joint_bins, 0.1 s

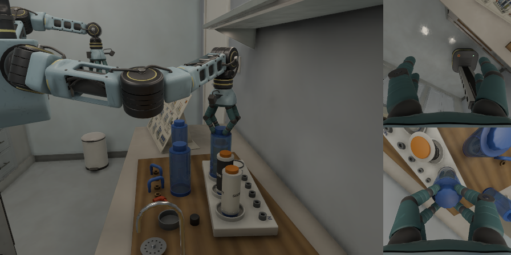R joints 69 59 -55 74 75 -103 -99, 527 -433 214, 0 0 -100, -33 94 0, 23, tips 19 -20 130, 19 20 131, -19 19 130, -19 -19 130. L joints -23 130 27 103 -55 81 -62, 448 318 325, 0 0 -100, 0 -100 0, 112, tips 19 66 131, 19 -66 131, -19 -66 131, -19 66 131. Torso joints 749. Base. Camera -50 -930 470, 63 71 -32, 74 -67 0

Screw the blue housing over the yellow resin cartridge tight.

126 127 132 128 126 127 170 20 128 128 128 128 128 128 128 128 128 128 128 128 128 128 128 128 128 128 128 255 128 128 128 128 128 128 128 128 128 128 128 128 128 128 128 128
